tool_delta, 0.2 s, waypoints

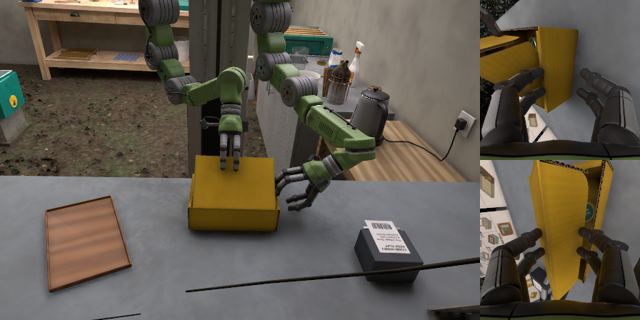R 3 540 811, 2 81 -59, -2 59 81, 55, tips 18 -34 146, 18 37 147, -18 37 147, -18 -35 147. L 170 608 774, -75 66 -5, 66 75 1, 55, tips 18 38 147, 18 -32 147, -18 -32 146, -18 38 147. Base. Camera 674, 3 54 84, 100 -6 0

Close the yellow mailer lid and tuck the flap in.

R500500502500500500483t500503500i500494499m500494499r500503499 L501505504499501500485t500500500i500512497m500503499r500500500 B500500500
